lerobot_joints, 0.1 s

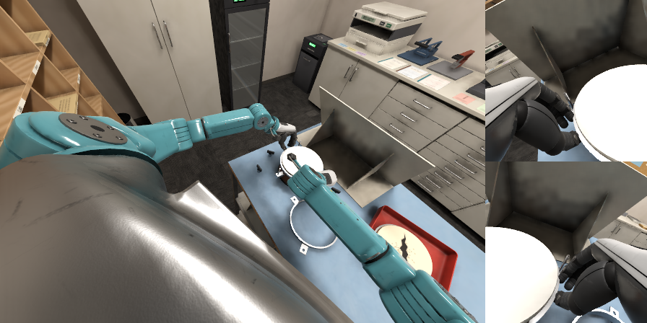R joints 48 -1 -78 82 -2 -96 118, 483 38 78, 26 18 -95, 77 -63 9, 12, tips 13 35 123, 21 62 125, 4 62 125. L joints 38 38 -44 84 54 -44 19, 559 204 78, 2 -32 -95, -97 21 -9, 16, tips 15 -31 124, 21 -62 125, 4 -63 126. Torso joints 389. Base. Camera 96 48 614, 42 38 -82, 67 -74 0
{"right_j1.pos": 48.3, "right_j2.pos": -0.6, "right_j3.pos": -78.5, "right_j4.pos": 82.3, "right_j5.pos": -2.3, "right_j6.pos": -96.3, "right_j7.pos": 117.5, "right_grip.pos": 12, "right_thumb_x.pos": 12.9, "right_thumb_y.pos": 35.0, "right_thumb_z.pos": 123.3, "right_index_x.pos": 20.6, "right_index_y.pos": 62.1, "right_index_z.pos": 125.1, "right_middle_x.pos": 3.8, "right_middle_y.pos": 61.5, "right_middle_z.pos": 124.6, "left_j1.pos": 38.3, "left_j2.pos": 38.5, "left_j3.pos": -43.9, "left_j4.pos": 83.6, "left_j5.pos": 54.0, "left_j6.pos": -43.6, "left_j7.pos": 19.1, "left_grip.pos": 17, "left_thumb_x.pos": 14.5, "left_thumb_y.pos": -31.4, "left_thumb_z.pos": 123.9, "left_index_x.pos": 21.0, "left_index_y.pos": -62.4, "left_index_z.pos": 125.5, "left_middle_x.pos": 4.1, "left_middle_y.pos": -62.6, "left_middle_z.pos": 125.8, "t1.pos": 388.6, "forward.pos": 0.0, "left.pos": 0.0, "turn_left.pos": 0.0}

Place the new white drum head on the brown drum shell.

{"right_j1.pos": 48.3, "right_j2.pos": -0.8, "right_j3.pos": -78.6, "right_j4.pos": 82.2, "right_j5.pos": -2.4, "right_j6.pos": -95.9, "right_j7.pos": 117.6, "right_grip.pos": 15, "right_thumb_x.pos": 14.8, "right_thumb_y.pos": 32.2, "right_thumb_z.pos": 124.1, "right_index_x.pos": 21.1, "right_index_y.pos": 60.7, "right_index_z.pos": 124.8, "right_middle_x.pos": 3.8, "right_middle_y.pos": 60.8, "right_middle_z.pos": 124.9, "left_j1.pos": 38.1, "left_j2.pos": 38.3, "left_j3.pos": -44.1, "left_j4.pos": 84.0, "left_j5.pos": 53.9, "left_j6.pos": -43.6, "left_j7.pos": 19.4, "left_grip.pos": 18, "left_thumb_x.pos": 18.8, "left_thumb_y.pos": -30.8, "left_thumb_z.pos": 124.2, "left_index_x.pos": 21.0, "left_index_y.pos": -61.7, "left_index_z.pos": 125.3, "left_middle_x.pos": 4.1, "left_middle_y.pos": -62.5, "left_middle_z.pos": 125.8, "t1.pos": 388.6, "forward.pos": 0.0, "left.pos": 0.0, "turn_left.pos": 0.0}
